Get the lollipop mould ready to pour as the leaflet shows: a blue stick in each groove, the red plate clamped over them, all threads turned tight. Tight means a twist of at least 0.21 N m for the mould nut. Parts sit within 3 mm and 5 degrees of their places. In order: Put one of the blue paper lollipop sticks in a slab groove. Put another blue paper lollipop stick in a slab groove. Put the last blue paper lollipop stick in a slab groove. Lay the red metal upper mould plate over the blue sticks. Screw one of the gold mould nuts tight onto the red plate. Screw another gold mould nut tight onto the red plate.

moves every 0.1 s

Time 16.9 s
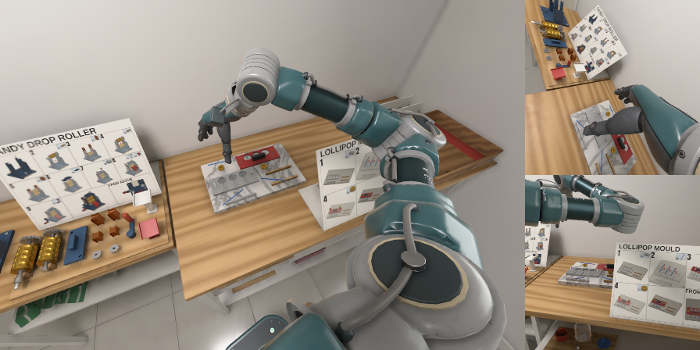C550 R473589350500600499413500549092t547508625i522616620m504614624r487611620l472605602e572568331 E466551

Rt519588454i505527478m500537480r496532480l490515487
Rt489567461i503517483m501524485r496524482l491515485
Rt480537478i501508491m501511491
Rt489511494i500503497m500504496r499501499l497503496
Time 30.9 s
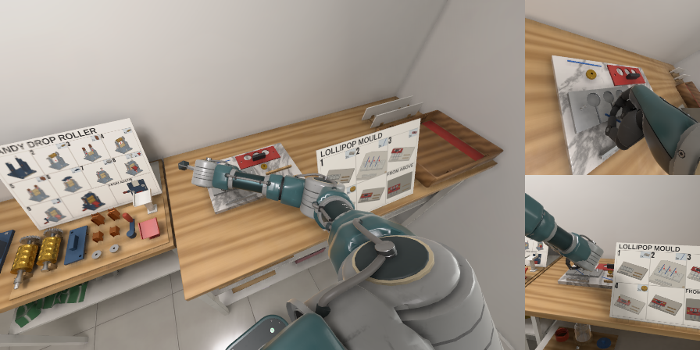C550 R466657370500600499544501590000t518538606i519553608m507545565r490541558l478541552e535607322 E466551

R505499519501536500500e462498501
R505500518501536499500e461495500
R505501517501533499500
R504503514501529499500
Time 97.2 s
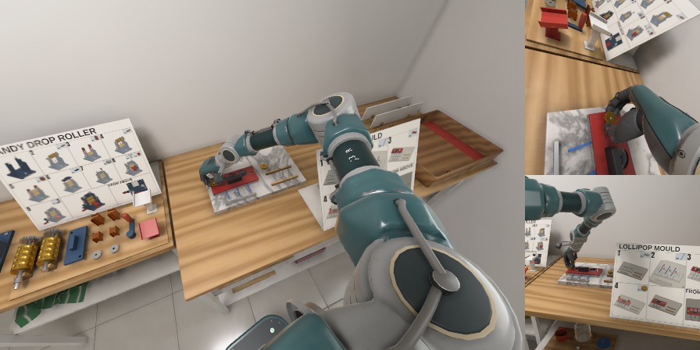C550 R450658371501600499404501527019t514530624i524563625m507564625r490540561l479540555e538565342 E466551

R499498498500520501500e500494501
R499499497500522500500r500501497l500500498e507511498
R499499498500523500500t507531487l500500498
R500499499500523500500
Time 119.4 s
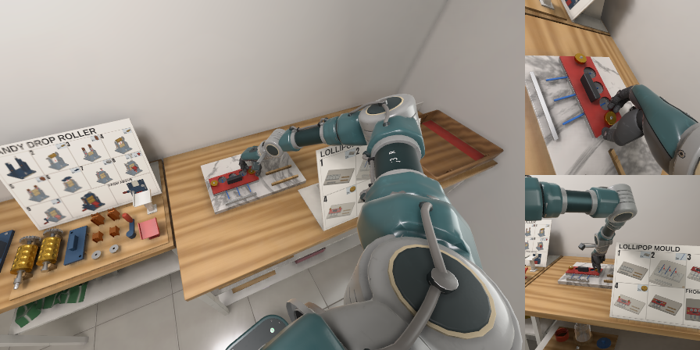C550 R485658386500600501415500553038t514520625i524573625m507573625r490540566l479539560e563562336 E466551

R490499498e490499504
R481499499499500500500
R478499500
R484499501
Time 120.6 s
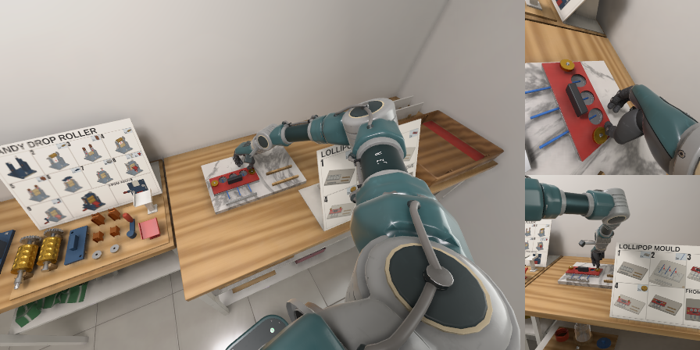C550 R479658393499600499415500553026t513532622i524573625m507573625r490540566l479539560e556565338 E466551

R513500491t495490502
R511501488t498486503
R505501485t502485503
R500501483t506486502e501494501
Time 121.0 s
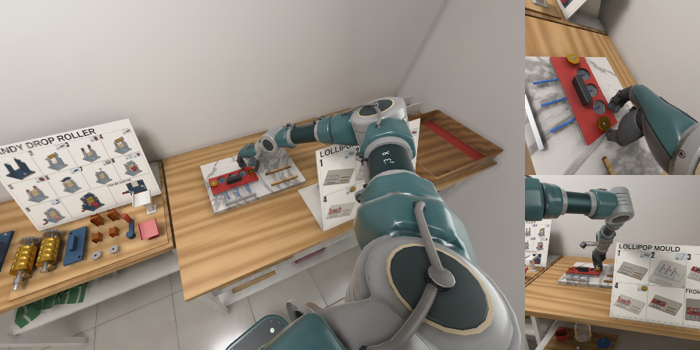C550 R483658390500600500415500553036t506522624i524573625m507573625r490540566l479539560e559564337 E466551

R493499486t508492501
R490498490t508497501
R488499495t506501500
R488499498t504504500
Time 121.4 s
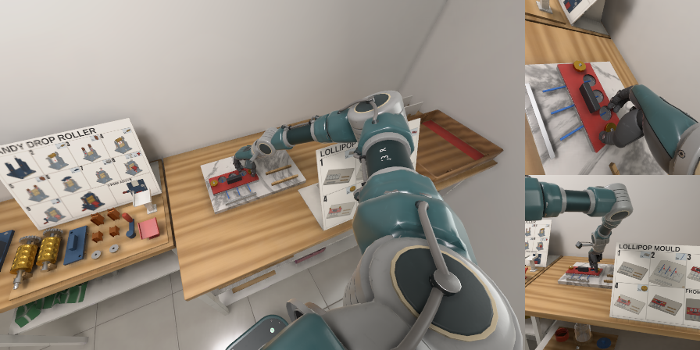C550 R479658387500600499415500553046t517512625i524573625m507573625r490540566l479539560e558562338 E466551

R490499502t502506500
R492499506t499508500
R497499509t498508499
R501499510t495509499
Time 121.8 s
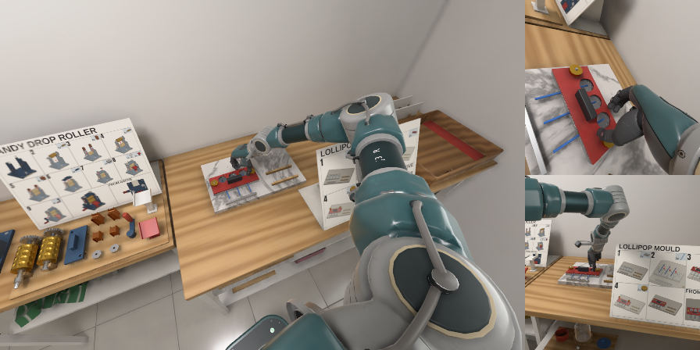C550 R476658390500600499415500553041t523517625i524573625m507573625r490540566l479539560e554563339 E466551

R507499510t492509499
R511499509
R515500505t488501500
R516501498t489495500
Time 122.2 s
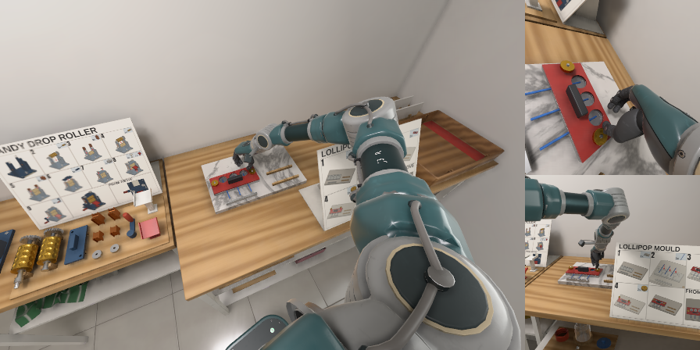C550 R479657393499600499415500553026t516532623i524573625m507573625r490540566l479539560e556565338 E466551

R515501492t491491501
R512501487t495486502
R506502484t499484502e505494499
R500501483t503485502
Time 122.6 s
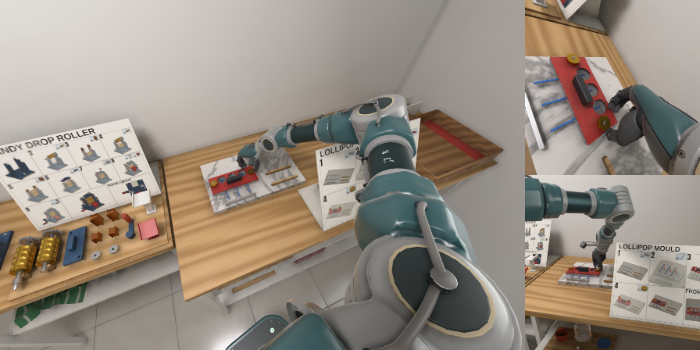C550 R483658389500600500415500553038t507520624i524573625m507573625r490540566l479539560e559563337 E466551

R493499486t507491501
R490499490t507496501
R488499494t506500500
R488499498t505504500
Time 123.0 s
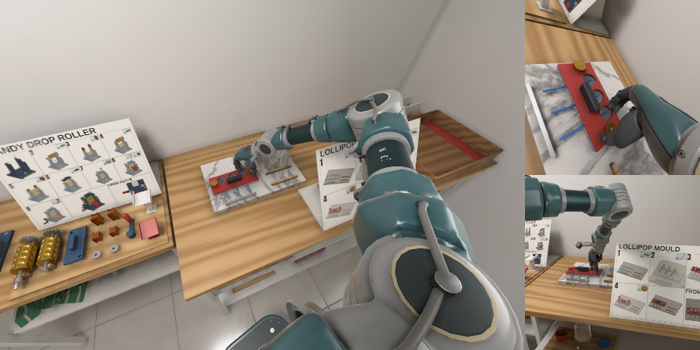C550 R479658387500600499415500553047t515511625i524573625m507573625r490540566l479539560e557561338 E466551

R490499503t503507500
R492499506t501509500
R497499509t498511500
R501499511t496511499
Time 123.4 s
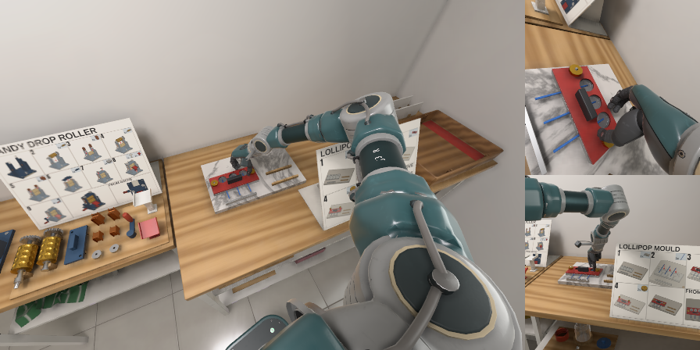C550 R476658390500600499415500553042t523516625i524573625m507573625r490540566l479539560e554563340 E466551

R506499511t493509499
R511499509t491508499
R515500505t489503499
R516501499t488497500
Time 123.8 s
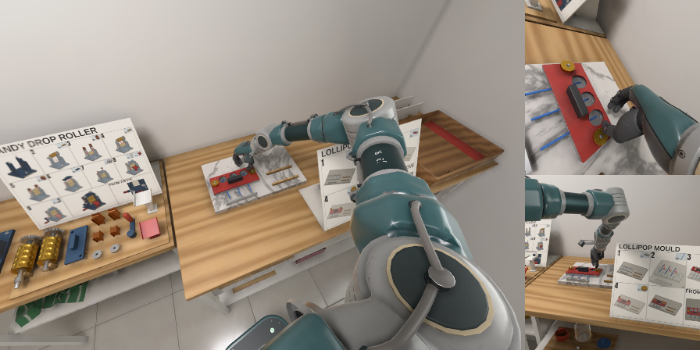C550 R479657393499600499415500553026t519532622i524573625m507573625r490540566l479539560e556565338 E466551

R515501492t489492501
R514501488t490487502
R515501483t493481503e512492497
R517501479t495474504
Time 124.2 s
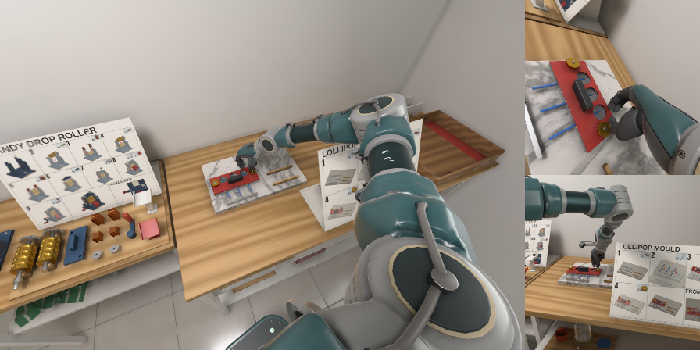C551 R483657389498600500415499553013t510545618i524573625m507573625r490540566l479539560e561563336 E466551

R515500481t498466506
R513499485t498458507
Rt503451507
Rt505445506
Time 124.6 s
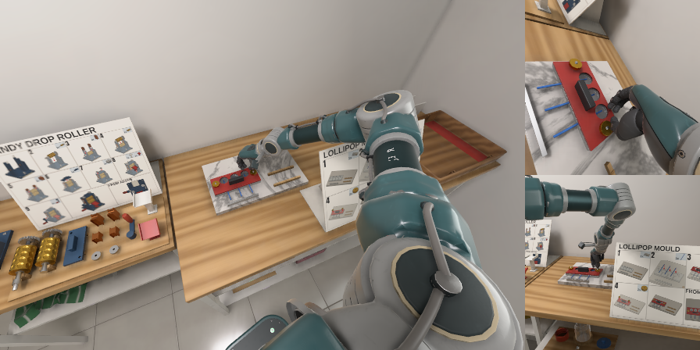C551 R484657386498600501415498552013t508545617i524573625m507573625r490540566l479539560e563561335 E466551

Rt507442504
Rt509461499
Rt504511501
Rt501525502
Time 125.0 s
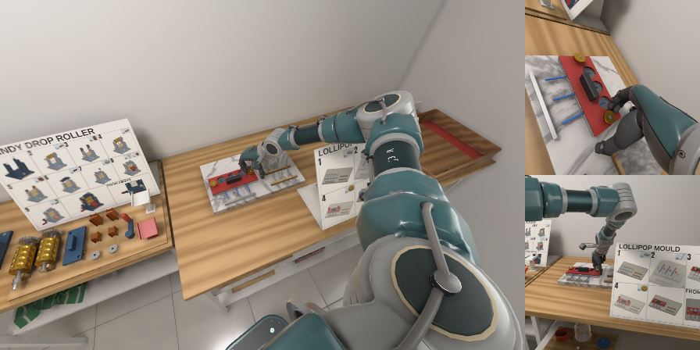C550 R485658387500600499415500553059t516499624i524573625m507573625r490540566l479539560e562561337 E466551

Rt499527501
hold
hold
R502498497501493499500t500503500
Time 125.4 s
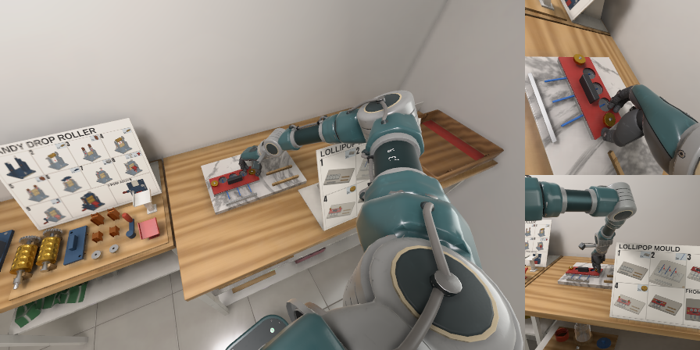C550 R485657386500600500415500552039t515519624i524573625m507573625r490540566l479539560e562561337 E466551

R501499498500487499500
R501499497500484499500t500501500
R501498497501484500500
R501498497501489500500
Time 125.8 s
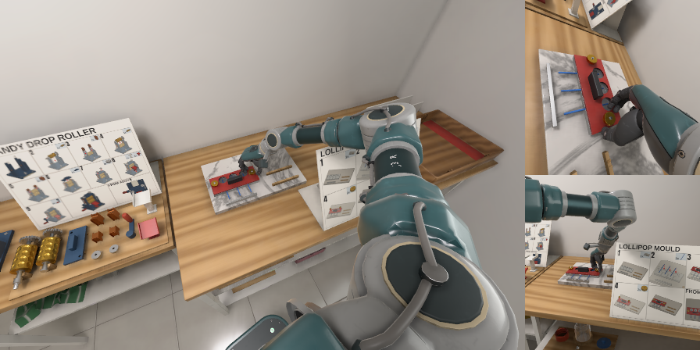C550 R486657386500600500405500532038t515521624i524573625m507573625r490540566l479539560e564566335 E466551

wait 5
R500499499
hold
hold
hold
R498499498t500505500i500495500m499495500
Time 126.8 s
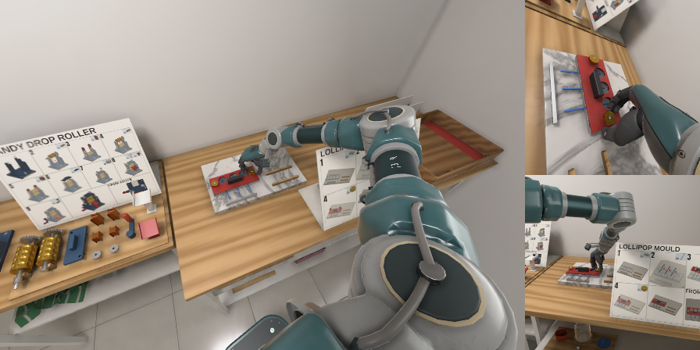C550 R486657386500600500405500530038t515521624i524573625m507573625r490540566l479539560e564567335 E466551

R498500498500501500500t500511500i500489500m499490500
Rt500511500i500489500m500489500
R499499498t500505500i500495500m500495500
R499498498501501500500t501507498i499499499m500500499r500500499l500500499
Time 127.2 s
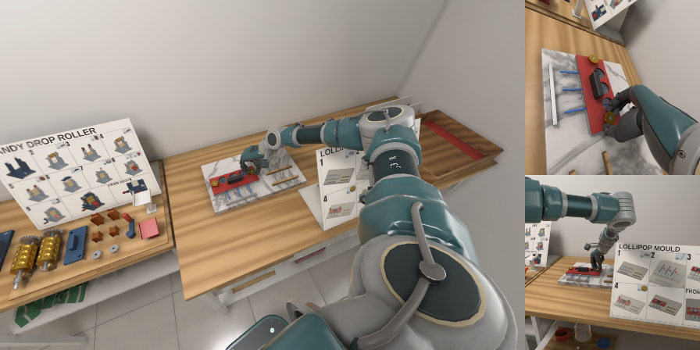C550 R486657386500600500405500531022t515527625i524564626m506564625r490540566l479539560e564567335 E466551

R499499498t502520493i498493497m499495496r500500497l500500497
R499499499500501500500t503530487i498488495m499489494l501500497
R498498499500502500500i498487495r500500497
R498498499500508500500t504529488i498485495m500486495r500500497l501501498
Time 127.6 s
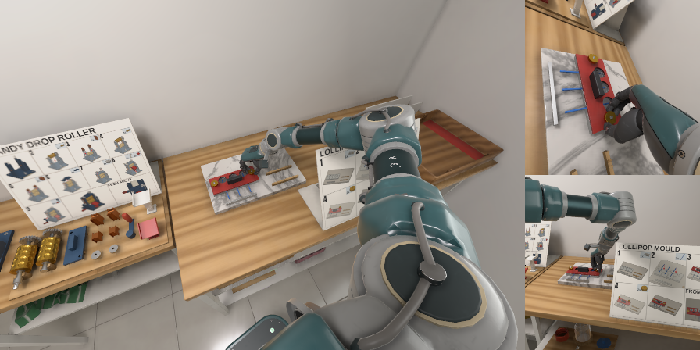C550 R486658386501600500406501533019t514530623i524564625m505564624r490540563l479539557e563567335 E466551

R498497499501514501500l501500498
R498497499501517501500r500500497l500500498
R498497499500518501500t505530488r500500497l500500498
R498498498500518500500
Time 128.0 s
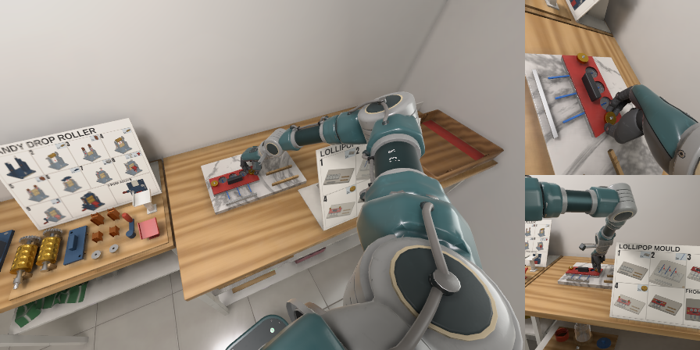C550 R486658386501600500415500553019t513530624i524563625m506564624r491540559l479540554e562561337 E466551

R498498497500518500500t507530488r500501498l500501498
R498498497500518500500
R498498498500519501500
R499498498500519500500t510530488r499501499l500501499
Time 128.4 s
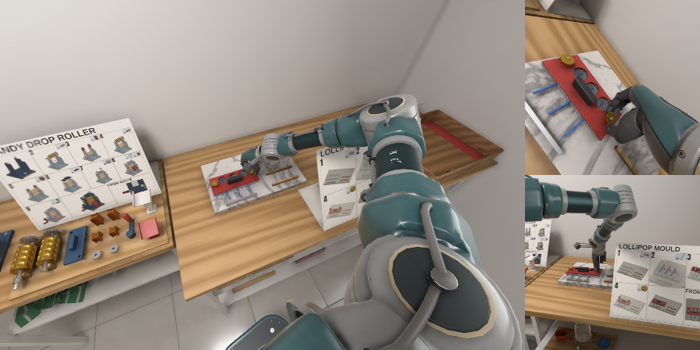C550 R485658386500600500431500573019t511530623i524562624m506565625r491541557l479541552e564563336 E466551

R499498498501518500500
R499499498501515500500
R499499498500510500500t512530488m499485493r500501499l500501499
R499499498500507500500
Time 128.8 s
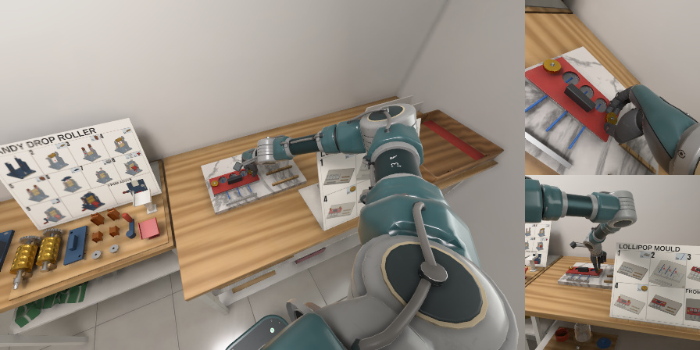C550 R485657386500600500447500585018t516531624i524561624m506566625r490542557l478542552e564566335 E466551

R500499499500507500500t505526490i498490497r500501499
R501499499500507500500t505529488i498489496m499483493
R501499499500507500500
R503499499501507500500t498526489i498489496m500480491
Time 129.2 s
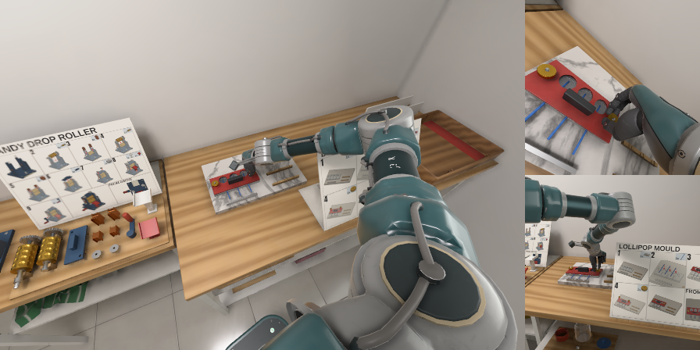C550 R485657386499600500455500589004t525542620i523556623m505565625r490543556l478542551e564567335 E466551

R504499499501507499500i499491497m501484494
R505500497500506499500t494509496m500485494
R505500497500506499500t494510496i499490497
R505501497500507499500t494509496
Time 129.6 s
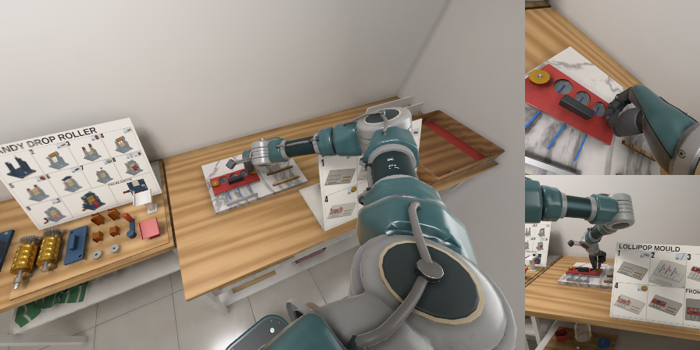C551 R485657386499600501463499593000t525551617i523557624m505563625r490543556l478542551e564568335 E466551

R505501497500508499500t493508497i498490497
R505501497500511499500t493505499i499490497m500485495r500501500
R506501496500515499500t492502500i499492497m501487495e491502503
R506502496499514499500t492500501i500493498m501488496
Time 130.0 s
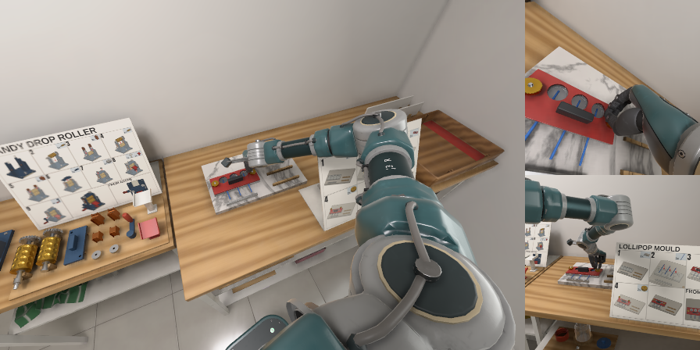C550 R485657386499600501474499596000t525550618i523557625m506564626r490543556l478542551e562569335 E466551

R506502496499510498500t492496502i499495498m500489496
R506502496499508498500t491494503i500497499m499491497
R506502496500507499500t491491503i500498499m498492497
R507503496500507499500t491490503r500500501l500499500
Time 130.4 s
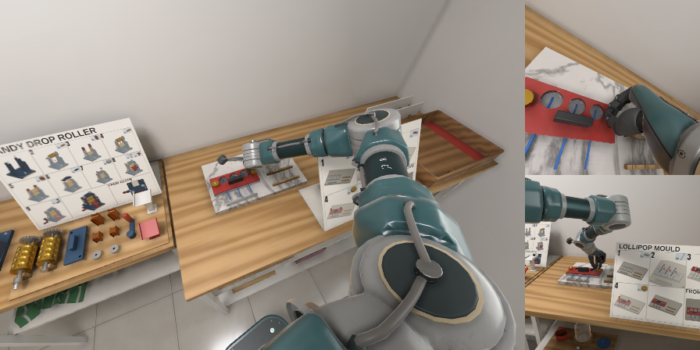C551 R485656386499600501488499599000t525549619i524558625m507565627r490543556l478542551e560570336 E466551

R506503495500507499500t491489503i500499499m499493497r500499502l501499501
R506503495499511498500t491491503i499498499m500492497l501499502
R506503495499516498500t491496502i499496498m500490496
R506503495499518498500t492501501i499494498m499487495l501500500
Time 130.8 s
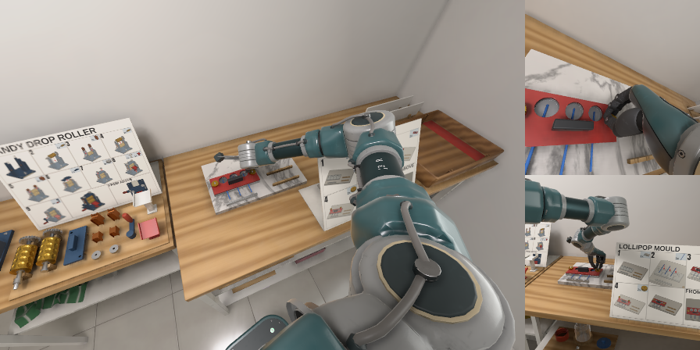C551 R485656386499600501503499600000t525547619i523558625m507565627r490542558l479541553e557571336 E466551

R506503495499519499500t492503500i499493498r500501499l500500499
R506504495499519499500t492504499m498486494
R506504495500519498500t492502499i499495498m498486494r499501498l500501499
R506504494499515498500t492500500i499496499m499487495e487504502
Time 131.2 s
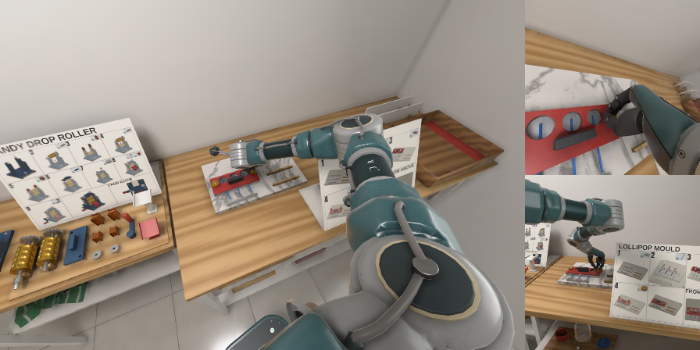C550 R485656387499600502529499596001t524546620i523556625m507566627r490543557l478541552e552574337 E466551

R506504494499510498500t493499501i499497499m499488496e490502502
R506504494499508498500
R506504494499507499500t493499501i500498499
R506504494499507499500t493498501m498488496
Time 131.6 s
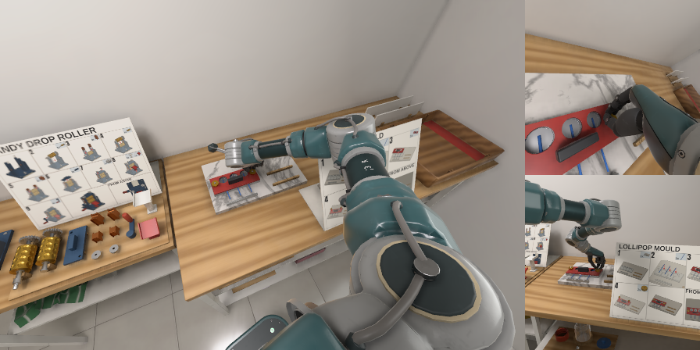C551 R485656387499600502540499592002t523545621i523556625m508567628r489543556l478542551e549574338 E466551

R506504494499507498500t493497501i500499499m498489496
R506505493498507498500t493496501
R505505493498507498500m499490496r500499501l500499500
R505505493499507499500t492499501m499489496
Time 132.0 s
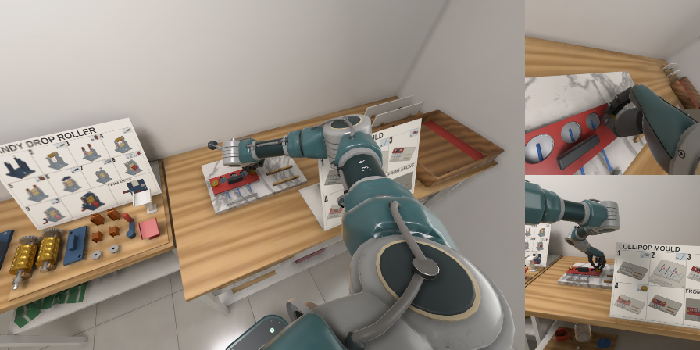C551 R485656387499600502548499588004t524543622i523557624m506567628r489543556l478542551e547574338 E466551

R505505493499506499500t492502499i499497499m499488495
R505505493499506498500t493505498i499496499m499486495r500501499
R504505493498507498500t493504498m500487495
R504505493498511499500l500501500
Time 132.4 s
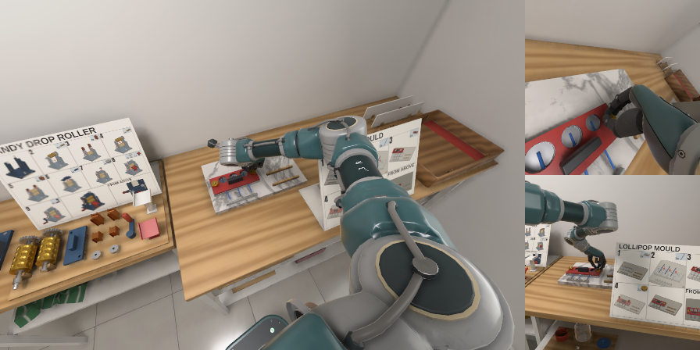C551 R485656387499600502555499583004t523542622i523556624m507567627r490543556l478541551e545575338 E466551

R504504493499515499500
R504504492499514498500
R504505492498510498500
R504505492498507499500
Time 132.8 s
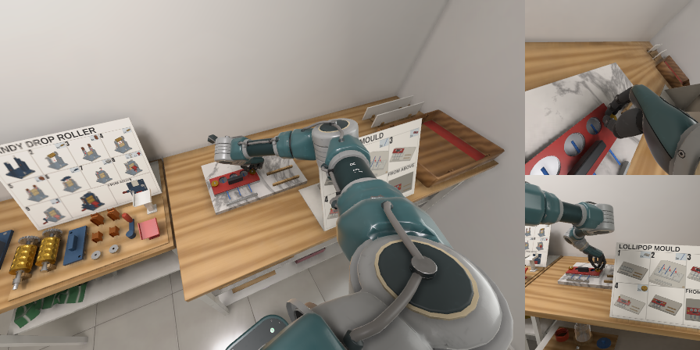C551 R485656387499600502569499572005t522541622i523554624m508567628r490543556l478542551e541577338 E466551

R504505492498507499500t495506498i500499500m498486495l501500500
R504505492499507499500
R504505492499507499500e492502500
R504505492498506499500
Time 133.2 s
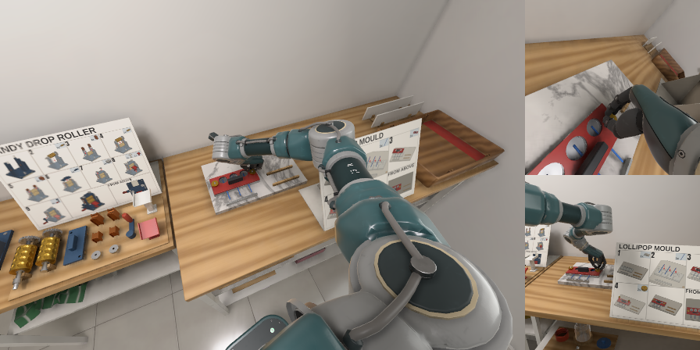C551 R485656387499600502575499566005t522540622i523554624m508568628r490543556l478542551e539577338 E466551

R504505492498506498500t496506498i499501500
R500499498500499500500m498486495
Rt495505499i499500500
hold
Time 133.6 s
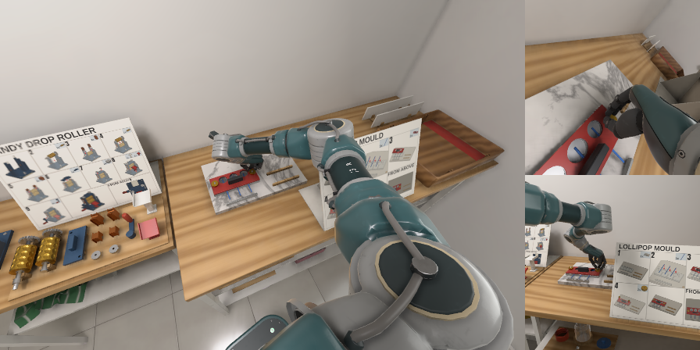C551 R485655388498600503576500565006t520539623i522555624m507566628r490543556l478542551e539577338 E466551

Rt496507498m499489496
hold
R500500496t498505498m500493498
R500498496t500501500m500498500
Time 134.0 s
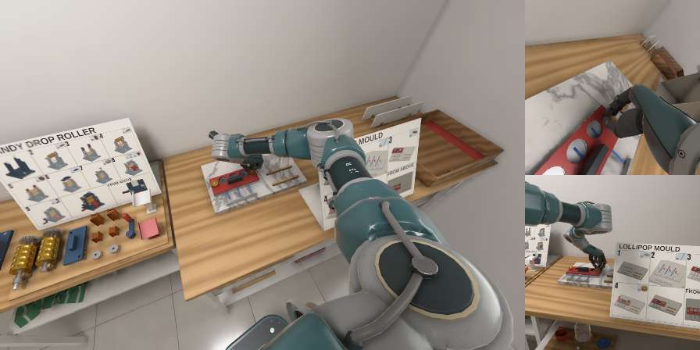C551 R485655388498600503576499565005t520539623i522554624m507566627r490543556l478542551e538577338 E466551

R500496496t500499500i500501500m500501500
R500492497t500498500i500502500
R499489498t500497500i500503500m500502499
R499489499t498492501i500507501m500504499r500498502l500499502
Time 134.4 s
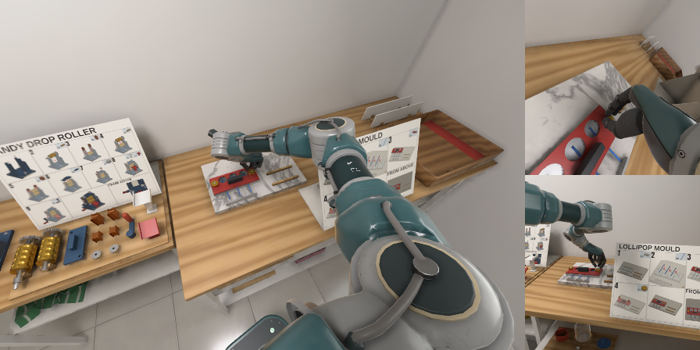C550 R485653388499600502576499565007t521538623i522555624m507566627r490543556l478542551e539576339 E466551

R500492498t497486501i501514501m499508498r500499503
R502499494498500499500t496485501i501515501r500498507l501498506
R503505491497500498500t496489500m500503499r500500504l501499503
R502505492r500500504l501498504
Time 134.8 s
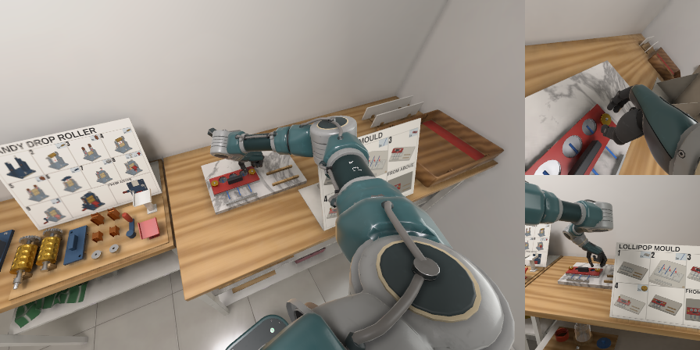C550 R486652386500600500576500565035t517523624i523571625m506574625r490541562l478540556e539576339 E466551

Rr500500502l501499503
Ri500501500r500500502
Rr500500502l500500502
R500500499r500499501
R501500500r500499501
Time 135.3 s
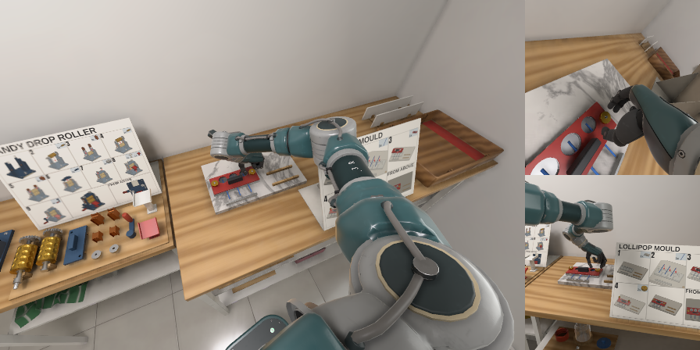C550 R486652386500600499576500565038t515521624i523573625m507574625r490541565l479539559e539576339 E466551

R502501501r500499501
R502501502
R502502501501500500500
R501503500
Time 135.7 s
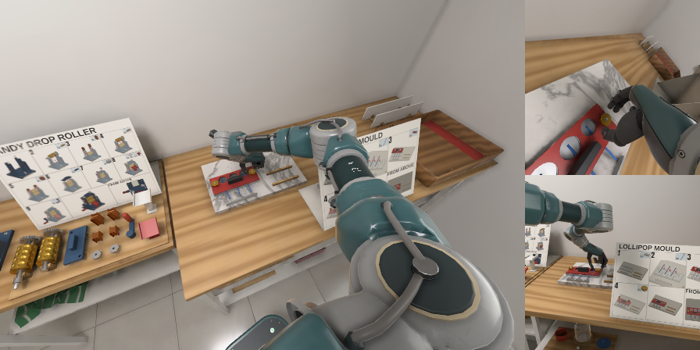C550 R486653387500600500576500565038t515520624i523573625m507574625r490540566l479539559e539576339 E466551

R501504499
R500505499
R500505499
R499505498
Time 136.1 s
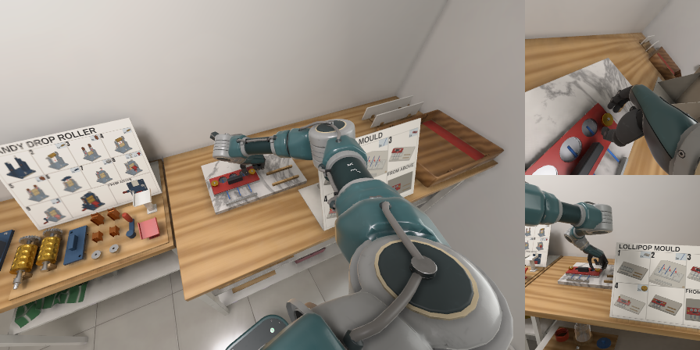C550 R487656387500600500576500565038t515520624i523573625m507574625r490540566l479539559e539577338 E466551

R499504498
R500503498
hold
hold
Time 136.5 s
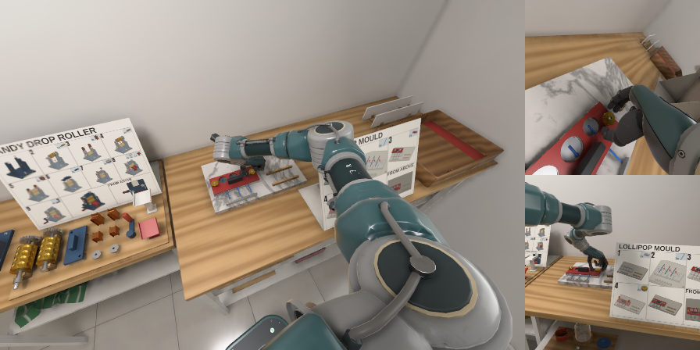C550 R487657387500600500576500565038t515520624i523573625m507574625r490540566l479539559e539578338 E466551

hold
R499500499500501500500t500504500i500496500m500495500
Rt500509500i500491500m500490500
Rt500511500i500489500m500488500
R500499498500501500500t500510500i500489500m500495500
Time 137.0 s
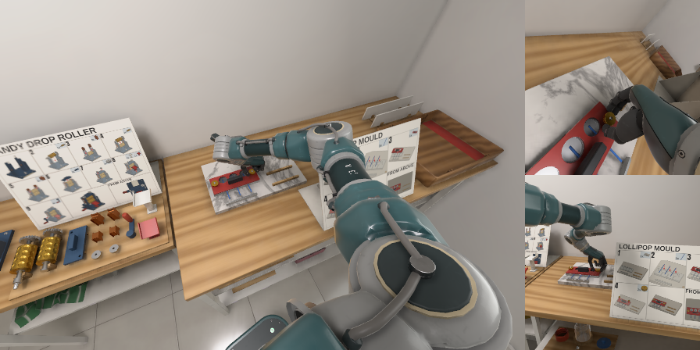C550 R487657387500600500576500565024t515526624i524565625m507565626r490540566l479539559e538578338 E466551

Rt500497500i500495500
Rt501511497i499496498m499493497r500500499l500500499
R499500498500501500500t502523492i498491496m499488495r500500497l501500497
R499500498500502500500t502525492
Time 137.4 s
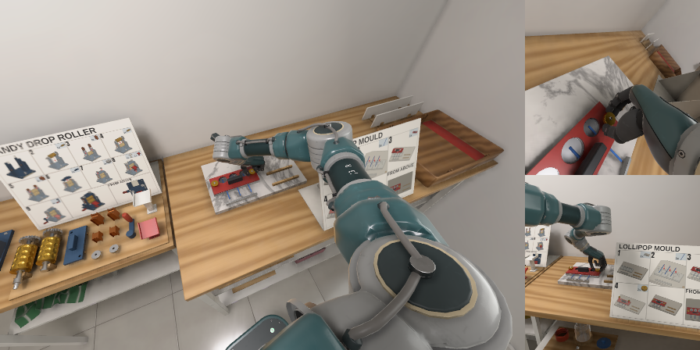C550 R487657387500600500577500564021t516527624i524563625m506563625r490540565l479539558e538579338 E466551

R500499498501507500500i499490497m499488495r500500497l501501497
R500499498501513500500r500500497l501501497
R500499498500517500500
R500499499500518500500t502523492r500500497l500500498e483503499
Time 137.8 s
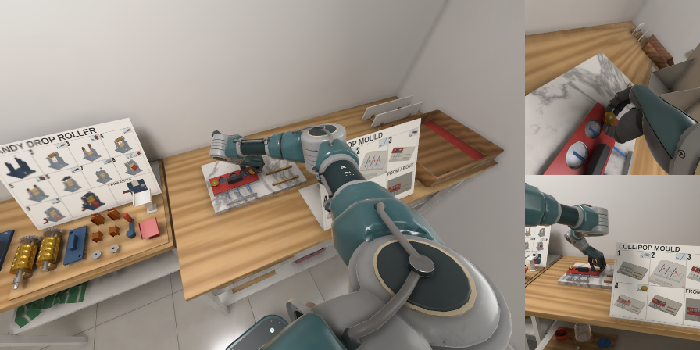C550 R487658387500600500586500551019t514529624i525563625m506563625r490540561l479540555e534580338 E466551

R500499499500518500500t503523492i497489496m500488495l500500498
R501498498501517500500t505526491i497488496m500486494r500501497l500500498
R501498498501517500500t507529489i497487495m500484493l500501498
R501498498500518500500t509531488i497486495r500501498
